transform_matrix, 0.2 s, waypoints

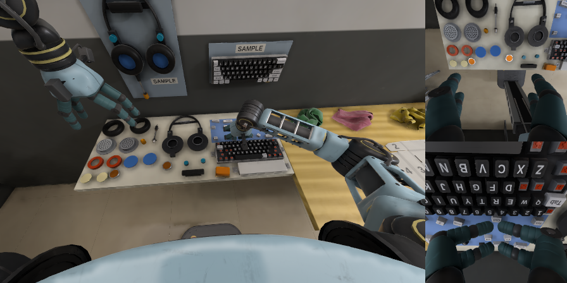R 511 -143 43, 35 1 -94, -3 100 0, 5, tips 18 -11 109, 19 10 109, -19 10 109, -19 -10 109. L 395 240 303, 0 0 -100, 0 -100 0, 112, tips 19 66 131, 19 -66 131, -19 -66 131, -19 66 131. Camera 124 -5 558, 57 -4 -82, -8 -100 0
right matrix: -0.936 -0.027 0.352 0.511 -0.026 1.000 0.008 -0.143 -0.352 -0.001 -0.936 0.043; gripper: 0.005; thumb: 0.018 -0.011 0.109; index: 0.019 0.010 0.109; middle: -0.019 0.010 0.109; ring: -0.019 -0.010 0.109
left matrix: 1.000 0.001 0.000 0.395 0.001 -1.000 0.000 0.240 0.000 0.000 -1.000 0.303; gripper: 0.112; thumb: 0.019 0.066 0.131; index: 0.019 -0.066 0.131; middle: -0.019 -0.066 0.131; ring: -0.019 0.066 0.131

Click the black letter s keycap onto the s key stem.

right matrix: -0.934 0.003 0.358 0.581 0.002 1.000 -0.003 -0.161 -0.358 -0.002 -0.934 0.043; gripper: 0.012; thumb: 0.018 -0.014 0.109; index: 0.019 0.014 0.109; middle: -0.019 0.014 0.109; ring: -0.019 -0.014 0.109
left matrix: 1.000 0.005 -0.002 0.396 0.005 -1.000 -0.001 0.240 -0.002 0.001 -1.000 0.302
